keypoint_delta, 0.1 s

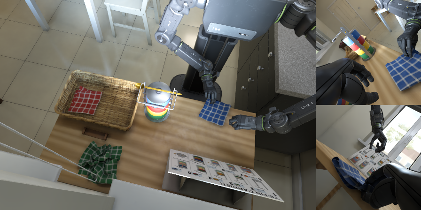R 348 1061 518, 9 74 -67, 9 -67 -74, 2, tips 14 34 103, 19 50 105, 5 49 104, -8 36 47, -18 35 43. L 406 927 337, -13 99 5, 94 14 -32, 20, tips 13 -23 105, 20 -56 105, 5 -56 105, -8 -34 56, -18 -33 50. Base. Camera 1069, 4 91 42, 100 -4 0

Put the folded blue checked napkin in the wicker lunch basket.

R500497500499498497498504504t500506498i499495499m500496499r500500500l501499501 L499497500505501499497500502t500500500m500500500r500500500l500500500 B500500500
